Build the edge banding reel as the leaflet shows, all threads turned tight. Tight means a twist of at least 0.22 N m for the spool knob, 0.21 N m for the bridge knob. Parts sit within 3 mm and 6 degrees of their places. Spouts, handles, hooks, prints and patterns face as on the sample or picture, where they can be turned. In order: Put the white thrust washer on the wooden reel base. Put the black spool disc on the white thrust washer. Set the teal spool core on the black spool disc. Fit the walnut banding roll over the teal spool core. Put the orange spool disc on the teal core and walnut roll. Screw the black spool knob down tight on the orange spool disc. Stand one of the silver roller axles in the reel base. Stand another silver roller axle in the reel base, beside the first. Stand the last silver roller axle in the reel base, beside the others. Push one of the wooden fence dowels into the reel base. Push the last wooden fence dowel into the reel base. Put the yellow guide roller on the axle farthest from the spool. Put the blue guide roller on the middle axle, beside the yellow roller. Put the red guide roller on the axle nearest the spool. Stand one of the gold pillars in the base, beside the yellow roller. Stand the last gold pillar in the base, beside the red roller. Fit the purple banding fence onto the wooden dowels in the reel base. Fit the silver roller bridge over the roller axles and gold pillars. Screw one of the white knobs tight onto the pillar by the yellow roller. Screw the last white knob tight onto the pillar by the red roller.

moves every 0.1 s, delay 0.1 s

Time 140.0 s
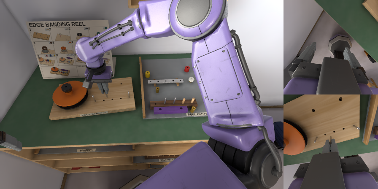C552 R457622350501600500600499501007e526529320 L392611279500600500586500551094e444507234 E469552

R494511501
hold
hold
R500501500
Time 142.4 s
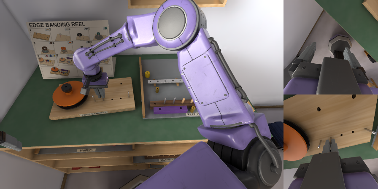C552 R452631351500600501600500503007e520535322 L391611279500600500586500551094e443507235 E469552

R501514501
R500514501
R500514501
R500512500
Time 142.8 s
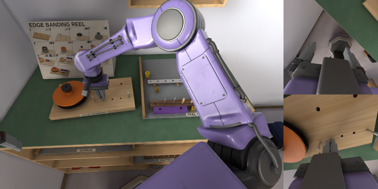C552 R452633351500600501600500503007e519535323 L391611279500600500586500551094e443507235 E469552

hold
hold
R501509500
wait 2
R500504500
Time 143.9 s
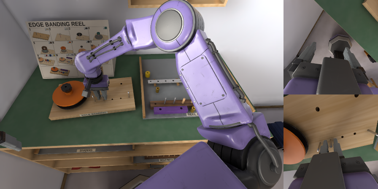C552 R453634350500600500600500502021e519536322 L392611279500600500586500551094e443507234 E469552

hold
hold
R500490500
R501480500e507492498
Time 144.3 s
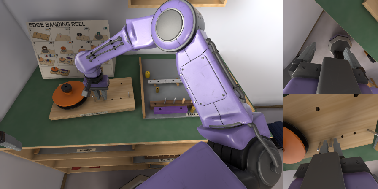C552 R453634350500600500600500503021e519536322 L391611279500600500586500551094e443507234 E469552

R506471499e513486497
R514470498e520482497
R531474498e531477496
R548480497500500499503e542475496
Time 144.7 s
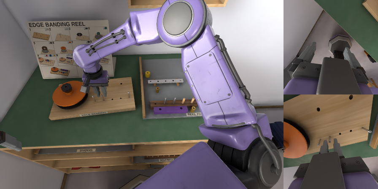C552 R454626350499600500600501503021e523532321 L391611279500600500586500551094e443507234 E469552

R560487496e551476496
R566491494
R568494494
R569494494
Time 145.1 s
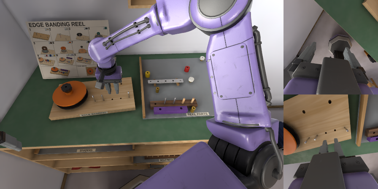C552 R471621349500600501600500503024e538524320 L391611279500600500586500551094e443507234 E469552

R569495494e561489488
R569495495
R570495495
R567495494
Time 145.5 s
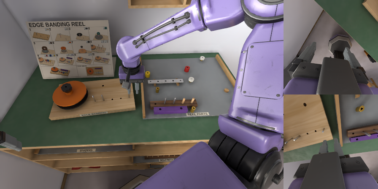C552 R494619347500600501600500503024e558519316 L391611279500600500586500551094e443507234 E469552

R555497494e550503481
R541498495
R531500497499500499500e534511492
R527500497e545529502
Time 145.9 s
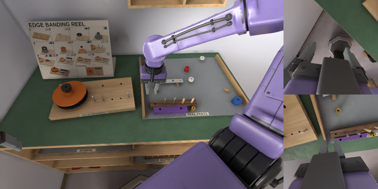C552 R512617345499600501600501503024e575519309 L391611279500600500586500551094e443507235 E469552

R526500497e563561514
R528503498e573594519
R532508500e569620515
R527513501e549609507
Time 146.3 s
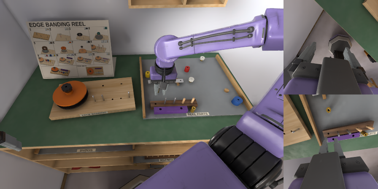C552 R521617344500600499600500503024e594535311 L392611279500600500586500551094e443507235 E469552

R517515501e525574502
R507512501e509538501
R502507500e502514501
R501503500e501504500
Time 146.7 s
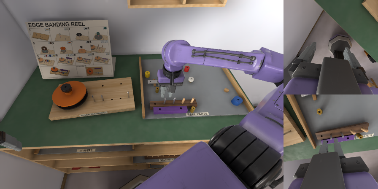C552 R528621344499600500600501503024e606564313 L391611279500600500586500551094e443507234 E469552

Re500500500
hold
hold
hold
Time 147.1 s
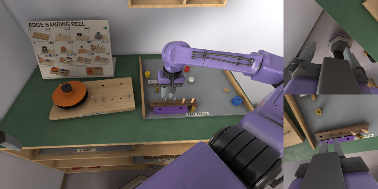C552 R528622344500600500600500503024e606565313 L391611279500600500586500551094e443507234 E469552

hold
hold
R500507500
R500515500e501509501
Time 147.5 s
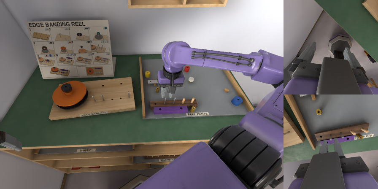C552 R528622344500600500600500503024e606565313 L391611279500600500586500551094e443507234 E469552

R500520499e502514501
R500521499
R500518500
R500515500
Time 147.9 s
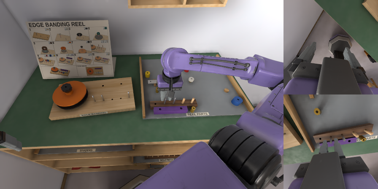C552 R528628344500600500600500502024e606568313 L391611279500600500586500551094e443507234 E469552

R500509500
hold
R500502500
R500501500500500500476
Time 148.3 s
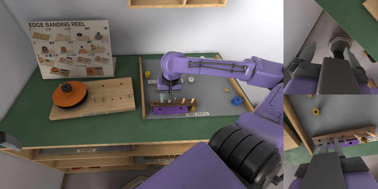C552 R528631344500600500600500503024e606568314 L391611279500600500586500551094e443507234 E469552

hold
hold
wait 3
R500489500e503506499
R500477499
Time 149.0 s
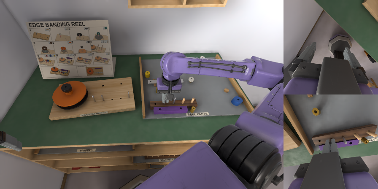C552 R528632344500600500600500503007e606568314 L391611279500600500586500551094e443507234 E469552

R497467499
R491464498e495486505
R476470495
R459479491500500500500
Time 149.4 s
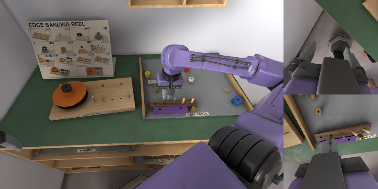C552 R527623344500600500600500502007e606568314 L391611279500600500586500551094e443507234 E469552

R443490491
R433497492
R427501496
R425503500
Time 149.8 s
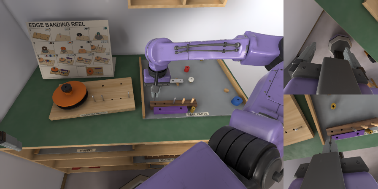C552 R512618341501600500600499502007e592550322 L391611279500600500586500551094e443507235 E469552

R425504506
R426504510e425488517
R427504516e428498514
R430505520e432505511
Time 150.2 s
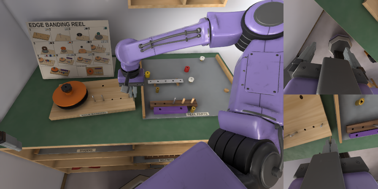C552 R488619343501600500600499502007e566539330 L391611279500600500586500551094e443507234 E469552

R439509521e440510508
R451514520e451514506
R469517514
R484517509
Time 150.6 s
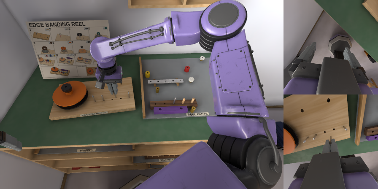C552 R468621349501600499600499503007e546541333 L392611279500600500586500551094e443507234 E469552

R494512505
R499507502
hold
hold
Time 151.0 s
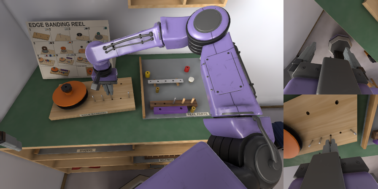C552 R463626351500600500600500503007e541544334 L391611279500600500586500551094e443507234 E469552

hold
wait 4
R500500501
R500501501
R500503501
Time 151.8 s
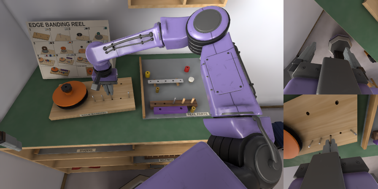C552 R463626351500600500600500502007e541544334 L391611279500600500586500551094e443507234 E469552

R500505501
R500506501
R500506500
R500507500
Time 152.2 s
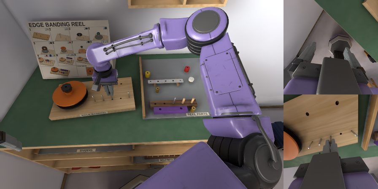C552 R463628352500600500600500502007e541544334 L391611279500600500586500551094e443507234 E469552

R501507500
R501507500
R501508501
R501510501
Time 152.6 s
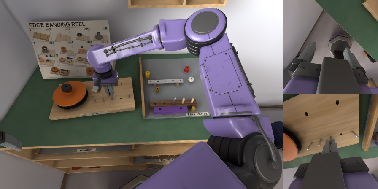C552 R463629352500600500600500503007e540545335 L391611279500600500586500551094e443507235 E469552

R500511501
R500511501
R501512501
R501514501
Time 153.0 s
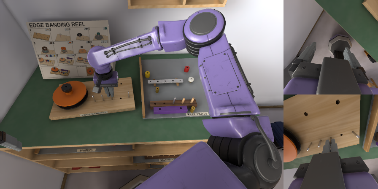C552 R463630352500600500600500502007e540546335 L391611279500600500586500551094e443507235 E469552

R501515501
R501515501e499508503
R501514501e499508503
R501513501e499508503
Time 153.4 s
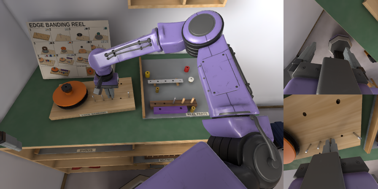C552 R463633352500600500600500502007e539547336 L391611279500600500586500551094e443507235 E469552

hold
hold
hold
R500504500
R500501500500500500514
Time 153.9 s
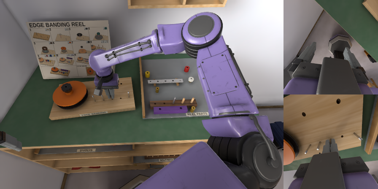C552 R463634352500600501600500502007e539548336 L391611279500600500586500551094e443507235 E469552

R500500499
R500498500500500500500
R500497499
hold
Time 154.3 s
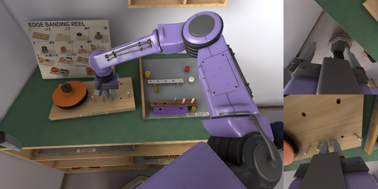C552 R463634352500600500600500502021e540547335 L391611279500600500586500551094e443507234 E469552

hold
hold
R500491500
R502481499
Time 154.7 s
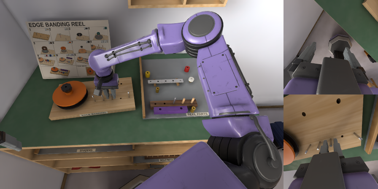C552 R463633352500600500600500502021e540547335 L391611279500600500586500551094e443507234 E469552

R509473499
R520472498e524487497
R536477497e540488497
R551483496499500500503e553491496
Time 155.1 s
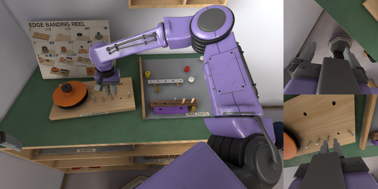C552 R467625351500600501600500502021e543543334 L392611279500600500586500551094e443507235 E469552

R562488495e562495494
R566491494e566500491
R568493494500500499500e568505487
R568494493e569511483
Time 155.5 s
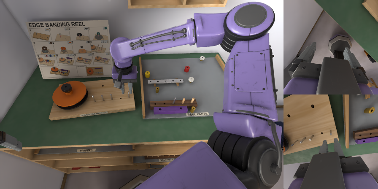C552 R486621350499600500600501502024e562541332 L391611279500600500586500551094e443507234 E469552

R568494494e569518479
R568494493e569527475
R568494493
R568495493
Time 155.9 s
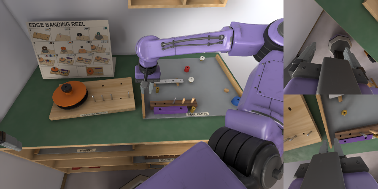C552 R509619348499600501600501502024e585546325 L391611279500600500586500551094e443507234 E469552

R566496493
R562499493
R553504494e534579467
R543509496e521564470
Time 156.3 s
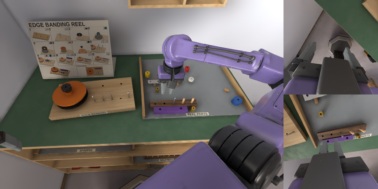C552 R530617345499600501600501502024e606567314 L391611279500600500586500551094e443507234 E469552

R530513498e511539478
R517514499e506522486
R508511500e502509494
Re501502498
